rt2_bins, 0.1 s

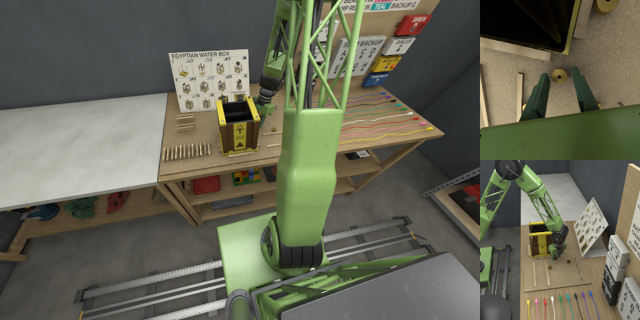R 633 -75 13, -9 22 -97, 92 39 0, 39. Camera 11 176 599, 57 -15 -81, -25 -97 0

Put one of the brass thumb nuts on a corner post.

0 128 128 126 128 128 128 160
